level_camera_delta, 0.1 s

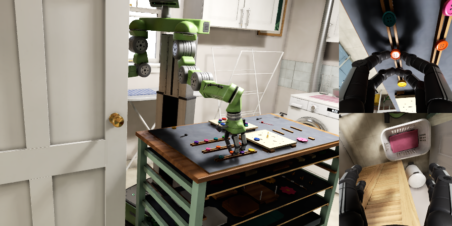R -574 418 1747, 0 100 0, 34 0 -94, 126, tips 18 -74 147, 18 74 147, -18 74 147, -18 -74 147. L 319 477 1153, 18 98 6, -34 0 94, 15, tips 18 15 146, 18 -16 146, -18 -6 143, -18 6 143. Base. Camera 522, 2 27 96, 100 -6 0

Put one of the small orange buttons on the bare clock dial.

R500500500t500500500i500500500m500500500r500500500 L502485501500500500485t500487494i500519492m500508496r500492496 B500500500
